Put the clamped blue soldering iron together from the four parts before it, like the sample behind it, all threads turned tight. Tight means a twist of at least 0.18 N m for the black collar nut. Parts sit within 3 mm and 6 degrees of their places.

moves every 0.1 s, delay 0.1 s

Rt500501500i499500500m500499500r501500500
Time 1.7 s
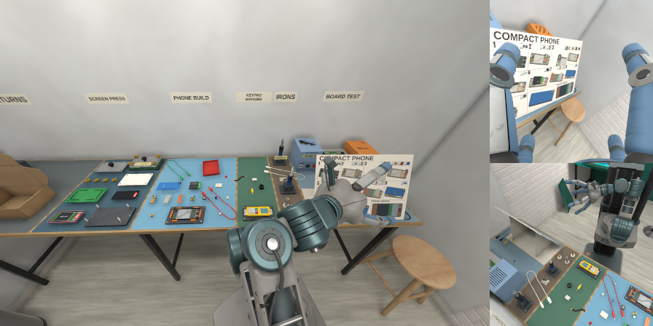C538 R577585325579529554551520416161t500407658i593500658m500593658r407500658e519601242

Rt500508501i498500500m500498500r502500500
Rt500529507i481500506m500481506r519500506
Rt500534506
Rt500534503i481500505m500481505r519500505
Rt500534498i481500503m500481503r515500502
Rt500530495i481500502m500481502r511500501
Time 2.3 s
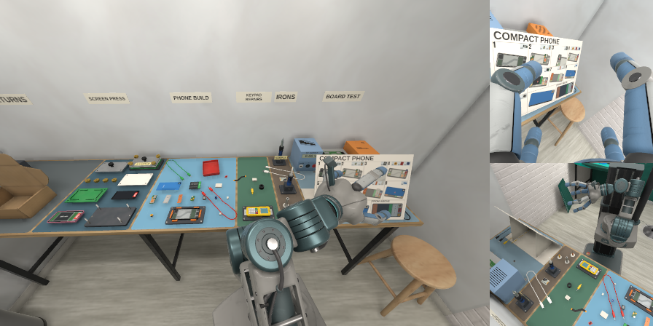C538 R577585325579529554551520416116t500441664i576500663m500576663r424500663e519601242

Rt500523494i481500501m500481501r510500500
Ri481500500m500481500r509500500
Ri481500499m500481499r508500499
Ri481500498m500482498r508500499
Ri481500497m500486498r507500499
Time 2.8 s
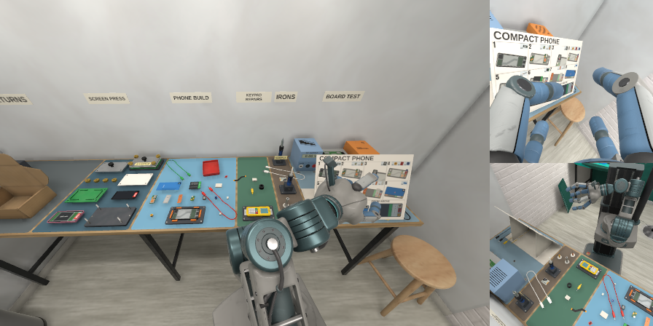C538 R577585325579529554551520416057t500473657i549500665m500549665r439500664e519601242

Ri482500496m500490497r507500498
Ri482500495m500493497r507500498
R500500501i482500494m500494497r506500498
R499501504499499500500i483500493m500494497r506500498
R497502509497496500500i483500492m500494497r506500498
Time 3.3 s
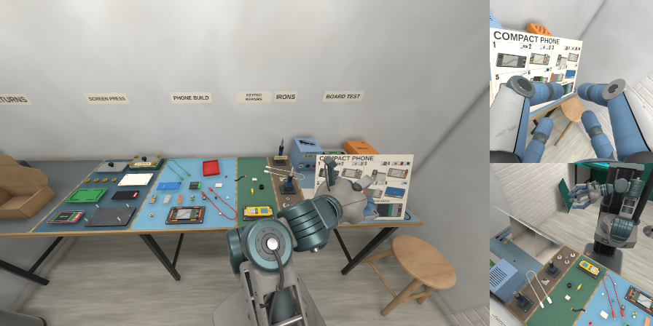C538 R577585325579529554551520416040t500473657i522500659m500532661r450500661e519600242

R495502516495494501500i484500491r506500497
R493504522493492501500i484500490r506500497
R490506527491489501500i485500490r504500498e510489510
R487507531490487501500i486500489e511487512
R483509535488485501500i487500488e515483515
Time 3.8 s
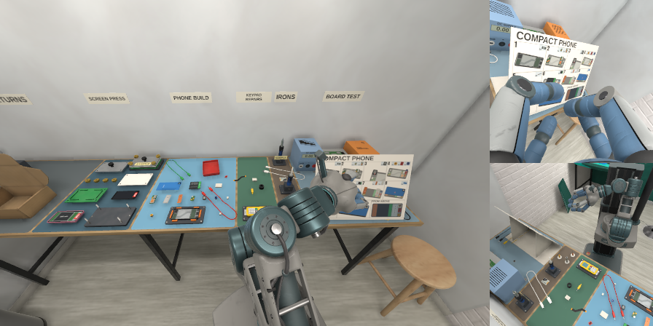C538 R574587335571536560561511421035t500473657i498500646m500527658r458500657e523596245

R480512537485482501500i487500487e519481518
R476514537483480501500i488500487
R473516536482478501500i491500488
R469519534481477501500i494500490
R466521529479475500500i497500492
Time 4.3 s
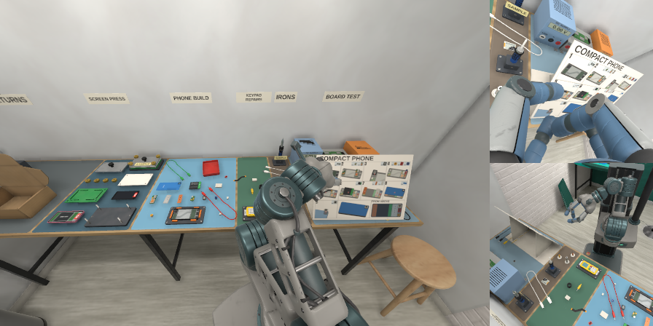C538 R562595355549555567583493445034t500473657i480500629m500527658r459500657e533586255

R464523523477473500500i498500493
R463524516475471499500i498500493e525475531
R465522508475469497500i499500493e527476532
R470515502477462493500i499500493e527481528
R477508498481456489500i499500494e528485524
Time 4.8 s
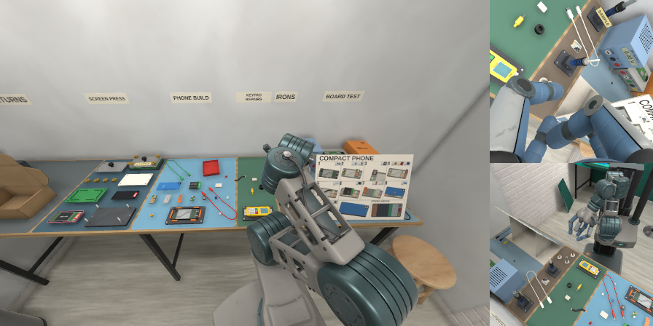C538 R542607365519582554598478499034t500473657i476500618m500527658r459500657e545572271

R484506496483452487500i500500494e529487521
R488506493484451487500i500500494e528486520
R491507488485450487500i500500494e527487518
R492506483486449488500i500500494e525488515
R493505478486449489500i500500494e523489514
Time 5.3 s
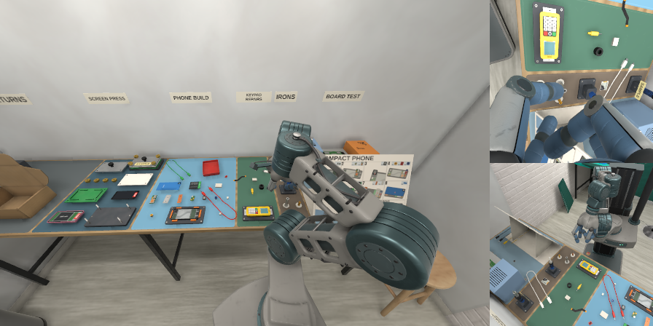C538 R533612362503594533554471579034t500473657i476500608m500527658r459500657e559564282

R496505475486449490500i501500494e521488511
R506506483491455491500i501500494e520488503
R521507497499465491500i501500495e519492493
R529508507506472491500e518494488
R528508508508474490500e519495486
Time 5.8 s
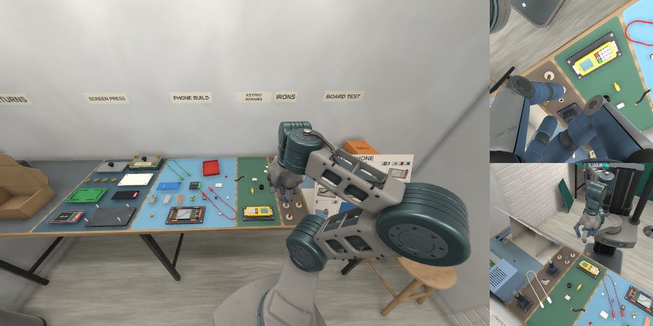C538 R535616353502599516471485594034t500473657i476500600m500527658r459500657e571558286

R525508505508475490500e518496484
R521508503507476491500e514497480
R517508501506478491500e510495481
R514507497505479491500e508496481
R511506496505480491500e506496481
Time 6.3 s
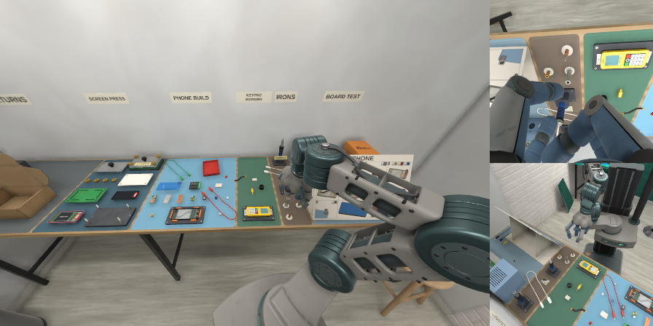C538 R548620356509595532429483569034t500473657i477500598m500527658r459500657e579556277

R508506496505481492500e504497481
R505506495504483492500e502497482
R503506494503485493500e501498484
R501505494503486494500e500499485
R501504495502488495500e499499487
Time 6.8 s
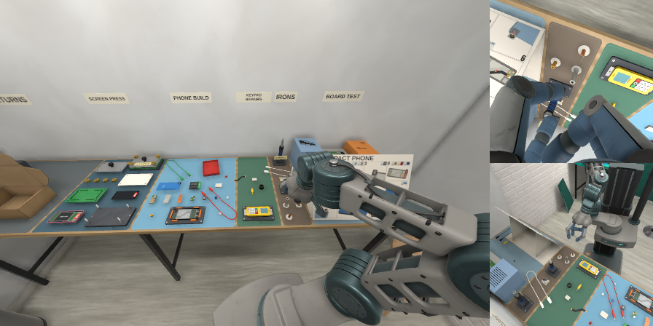C538 R552624354511590542409492540034t500473657i477500598m500527658r459500657e580554268

R500503495502490495500e498499489
R499503496502492496500e499499491
R499503496501494497500e499499493
R499502498501496498500e499499495
R499501499500497499500
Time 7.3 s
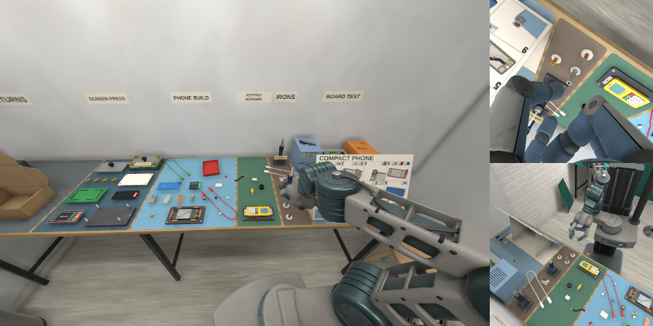C538 R551625351510588547403499523034t500473657i477500598m500527658r459500657e580553262

hold
hold
R503506506501507500500
R507514512502513499500
R511525522503518498500
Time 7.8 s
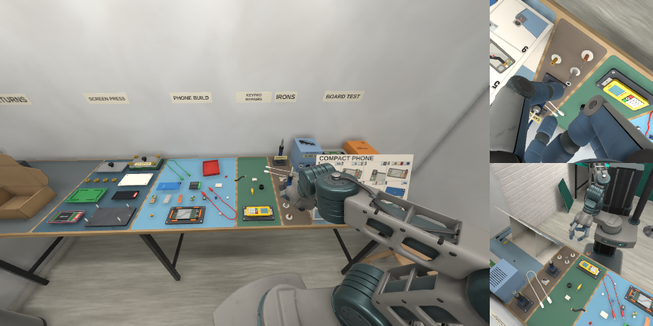C538 R552627352512587547403500524034t500473657i477500598m500527658r459500657e579553263

R515532528504522497500
R517535531504524497500
R516534530504525497500
R514530526505524498500
R512525522505523498500
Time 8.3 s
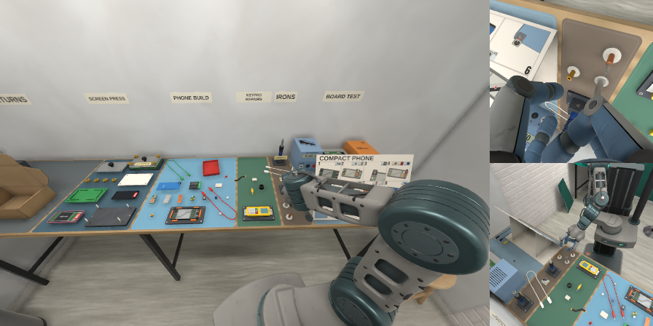C538 R560643366534584543420502560034t500473657i477500598m500527658r459500657e564552285

R509519517504520498500
R506514513503516498500
R503507506502509498500
R501502501
R500500500500500500500
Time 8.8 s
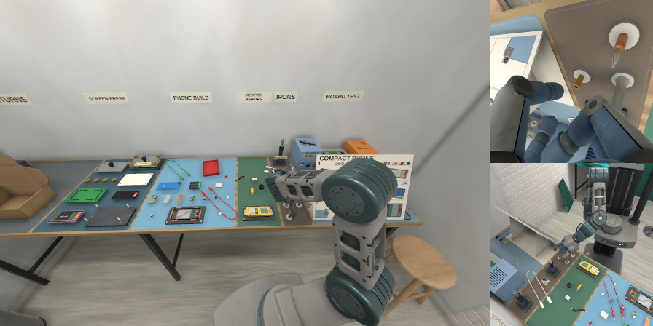C538 R565652374549580534443500582034t500473657i477500598m500527658r459500657e553557302

hold
hold
R503506501
R505513503
R505519504
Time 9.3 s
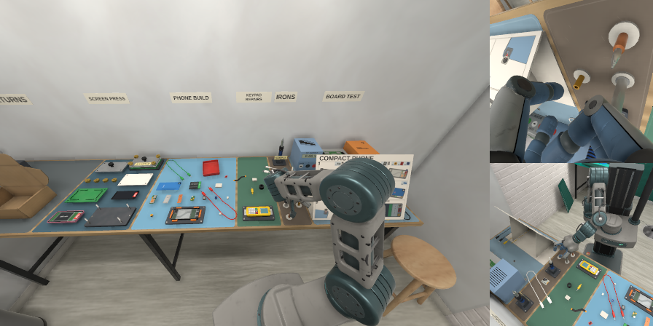C538 R565653374549580534443500582034t500473657i477500598m500527658r459500657e553558303

R504520503
R503517502
R503512501
R502506501
hold
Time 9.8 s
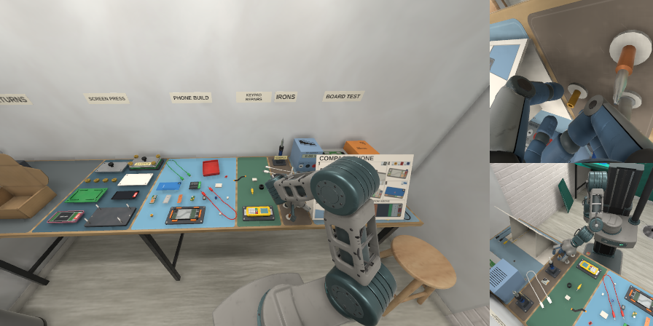C538 R568662375550580534443500582034t500473657i477500598m500527658r459500657e551561308

R499500500
hold
hold
hold
Rt500511501m500493500
hold
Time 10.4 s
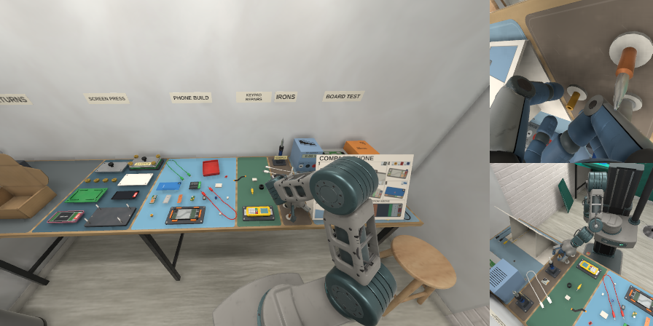C538 R568662376549580534443500582034t500473657i477500598m500527658r459500657e550561309

Rt500513500m500493501
Rm500493500
Rm500492500
Rt500502499m500493499
Rt500503499
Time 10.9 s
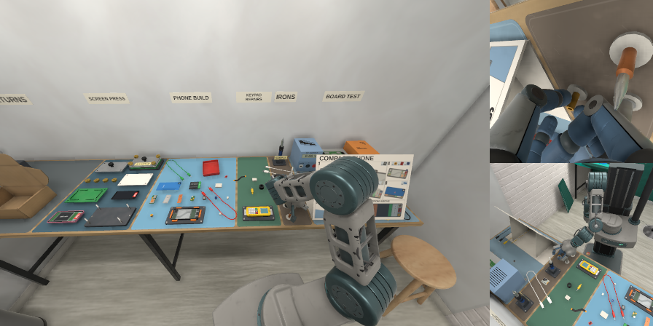C538 R568662376549580534443500582010t500487658i477500598m500517658r459500657e550561309

Rt500504498m500496499
Rt500505498m500494498
Rm500492497
Rm500490496
Rm500489495
